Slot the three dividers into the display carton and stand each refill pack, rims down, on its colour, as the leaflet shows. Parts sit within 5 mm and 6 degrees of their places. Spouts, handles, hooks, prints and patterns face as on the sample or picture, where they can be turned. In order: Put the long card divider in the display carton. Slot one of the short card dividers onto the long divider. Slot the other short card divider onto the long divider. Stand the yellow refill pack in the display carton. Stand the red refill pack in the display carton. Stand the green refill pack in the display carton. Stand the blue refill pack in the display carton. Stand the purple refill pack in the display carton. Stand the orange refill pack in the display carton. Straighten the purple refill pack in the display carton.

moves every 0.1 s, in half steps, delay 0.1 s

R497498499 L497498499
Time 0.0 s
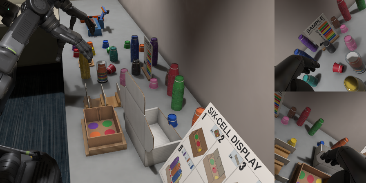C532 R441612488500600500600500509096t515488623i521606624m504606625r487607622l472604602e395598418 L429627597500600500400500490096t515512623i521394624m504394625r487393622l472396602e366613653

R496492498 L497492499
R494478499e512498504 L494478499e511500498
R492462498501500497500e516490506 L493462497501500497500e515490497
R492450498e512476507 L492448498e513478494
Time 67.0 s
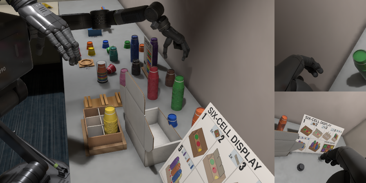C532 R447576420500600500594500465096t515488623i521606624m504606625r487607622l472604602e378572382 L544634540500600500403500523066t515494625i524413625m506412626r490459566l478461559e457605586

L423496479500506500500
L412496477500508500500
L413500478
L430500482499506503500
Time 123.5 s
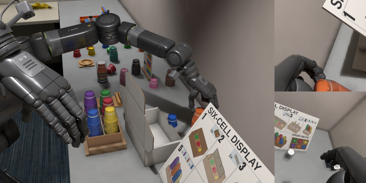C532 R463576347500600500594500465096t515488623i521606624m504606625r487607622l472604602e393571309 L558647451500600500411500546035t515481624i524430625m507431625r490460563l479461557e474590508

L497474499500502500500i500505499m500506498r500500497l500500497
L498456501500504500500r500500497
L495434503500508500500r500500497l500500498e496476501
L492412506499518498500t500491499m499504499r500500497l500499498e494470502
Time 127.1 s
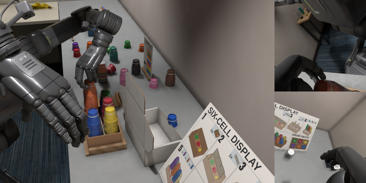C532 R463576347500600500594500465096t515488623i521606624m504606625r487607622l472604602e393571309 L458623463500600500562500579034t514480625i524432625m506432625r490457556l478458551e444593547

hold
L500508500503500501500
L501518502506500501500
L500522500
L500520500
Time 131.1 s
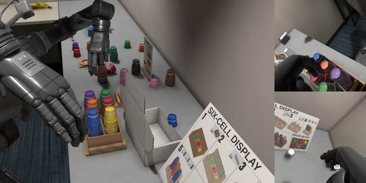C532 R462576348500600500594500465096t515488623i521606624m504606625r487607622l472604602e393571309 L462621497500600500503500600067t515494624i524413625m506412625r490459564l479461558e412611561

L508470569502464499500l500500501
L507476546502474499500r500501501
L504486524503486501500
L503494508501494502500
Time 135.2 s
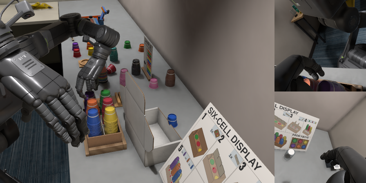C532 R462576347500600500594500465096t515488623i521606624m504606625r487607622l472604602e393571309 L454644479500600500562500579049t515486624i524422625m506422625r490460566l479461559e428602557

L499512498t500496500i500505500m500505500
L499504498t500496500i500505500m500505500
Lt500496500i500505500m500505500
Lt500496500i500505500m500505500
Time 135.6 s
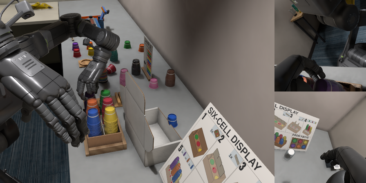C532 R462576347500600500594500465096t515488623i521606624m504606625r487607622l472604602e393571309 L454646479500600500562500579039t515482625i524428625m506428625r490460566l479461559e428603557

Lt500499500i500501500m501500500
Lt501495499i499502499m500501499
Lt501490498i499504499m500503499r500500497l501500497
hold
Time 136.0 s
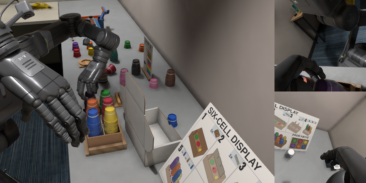C532 R462576347500600500594500465096t515488623i521606624m504606625r487607622l472604602e393571309 L454646479500600500562500579036t515480624i524429625m506429625r490460565l479461559e428603557

Li499505499m500505499r500500497
Lr500500497l501500497
L497498499
Lt500492499i500505499r500500497l500500498
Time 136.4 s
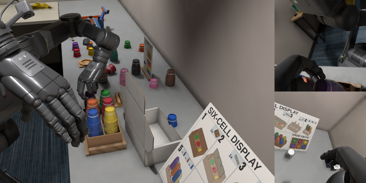C532 R462576347500600500594500465096t515488623i521606624m504606625r487607622l472604602e393571309 L454646479500600500562500579035t515480624i523430625m506430625r490460561l480461555e427603557

Lr500500497l500500498
hold
hold
L499494498r499499498l500499499
L499490496
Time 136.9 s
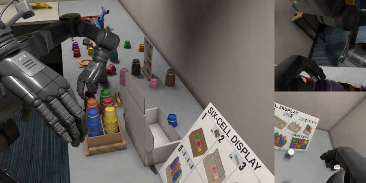C532 R462576347500600500594500465096t515488623i521606624m504606625r487607622l472604602e393571309 L454646479500600500562500579034t515479624i524430625m506430625r491460558l479461553e427603557

L501490490
L501494487r500498499l500499499
hold
hold
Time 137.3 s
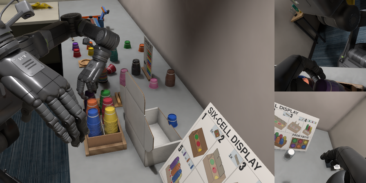C532 R462576347500600500594500465096t515488623i521606624m504606625r487607622l472604602e393571309 L454644477500600500562500579034t515479624i524430625m506430625r490458556l478459551e429602556

hold
L499498498
L499498496
L501498494
L501498494
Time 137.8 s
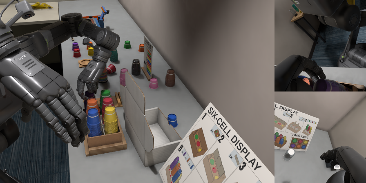C532 R462576347500600500594500465096t515488623i521606624m504606625r487607622l472604602e393571309 L454645477500600500562500579034t515479624i524430625m506430625r490458556l478459551e429602556

L499498496
hold
hold
hold
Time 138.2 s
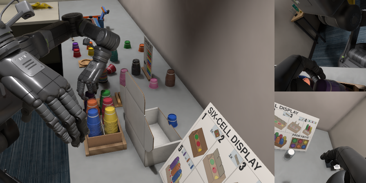C532 R462576347500600500594500465096t515488623i521606624m504606625r487607622l472604602e393571309 L455645476500600500562500579034t515479624i524431625m506430625r490458556l478459551e430602556

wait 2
L498498504
L496500512
L496504512
L496506505
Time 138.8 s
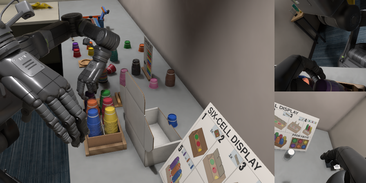C532 R462576347500600500594500465096t515488623i521606624m504606625r487607622l472604602e393571309 L454645478500600500562500579034t515479624i524431625m506430625r490458556l478459551e428602557

L497504499
hold
hold
L499496498t500494499i500503500m500503499l500499500
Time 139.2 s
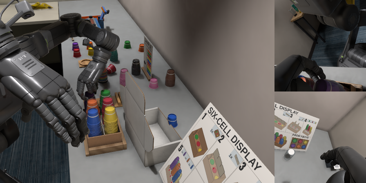C532 R462576347500600500594500465096t515488623i521606624m504606625r487607622l472604602e393571309 L454646478500600500562500579034t515479624i524431625m506430625r490458556l478459551e428602557

L499492498t500498500i500501500m500501500
L499480498t500501500i500499500m500499500l500501500
L500468500501498502500t500501500i500499500m500499500l500501500
L504454509500488500500t500502500i500498500m500498500
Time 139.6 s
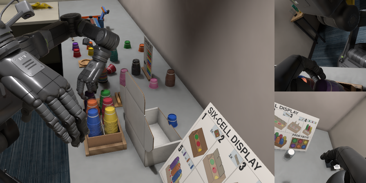C532 R462576347500600500594500465096t515488623i521606624m504606625r487607622l472604602e393571309 L454644478500600500562500579036t515480624i524430625m506430625r490458556l478459551e428602557

L507446522500476500500t500502500i500497500m500497500
Re500498500 L513440544500460500500t500505500i500493500m500493500r500501501l501500501e453526517
L516440564500450500500t500510500i500488500m500488500r500501504l501502503
L520442573500444500500t500511500i500487500m500487500l501501505
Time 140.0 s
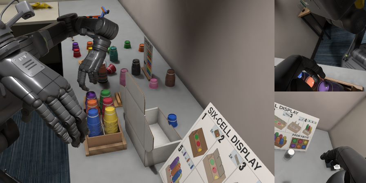C532 R462576347500600500594500465096t515488623i521606624m504606625r487607622l472604602e393571309 L456635483500600500549500587043t515483624i524425625m506425625r490458556l478459551e423604558

L522446577501442502500r500501507
L522446577503442501500r500501505l500500502
L521448575502444499500r500501504l500500502
L520454566502450499500r500500502
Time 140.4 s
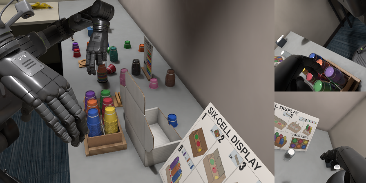C532 R462576348500600500594500465096t515488623i521606624m504606625r487607622l472604602e393571309 L460622500500600500507500600066t515494624i524413625m506413625r490460564l478461556e410612561

L517462554500458500500l501500502
L511474538501470502500r500500501
L507482524501482502500l500500502
L504490509502492499500l500500501e502506499
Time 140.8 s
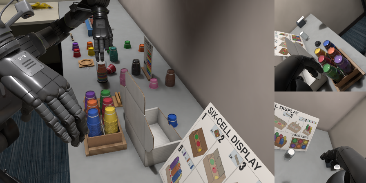C532 R462576348500600500594500465096t515488623i521606624m504606625r487607622l472604602e393571309 L463616510499600499481500598067t515494624i524413625m506413625r490460566l479461559e407613561

L501496502502496499500
L501498497
hold
hold
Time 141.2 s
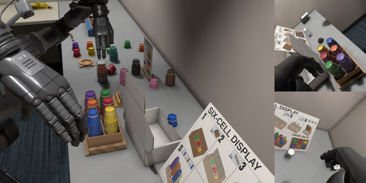C532 R462576348500600500594500465096t515488623i521606624m504606625r487607622l472604602e393571309 L464615511500600500478500598067t515494624i524413625m506413625r490460566l479461559e407614561

hold
hold
L499498496
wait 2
L501498497
hold
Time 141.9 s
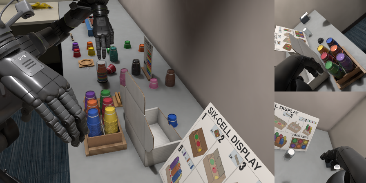C532 R462576348500600500594500465096t515488623i521606624m504606625r487607622l472604602e393571309 L464615511500600500478500598067t515494624i524413625m506413625r490460566l479461559e408613561

hold
hold
hold
hold
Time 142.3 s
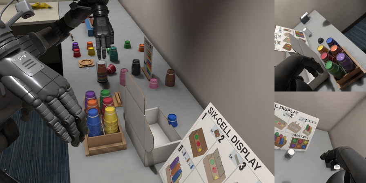C532 R462576348500600500594500465096t515488623i521606624m504606625r487607622l472604602e393571309 L464615511500600500478500598067t515494624i524413625m506413625r490460566l479461559e408613561

hold
hold
hold
hold
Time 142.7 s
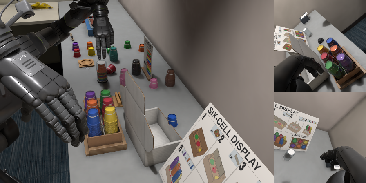C532 R462576348500600500594500465096t515488623i521606624m504606625r487607622l472604602e393571309 L464615511500600500478500598067t515494624i524413625m506413625r490460566l479461559e408613561

done
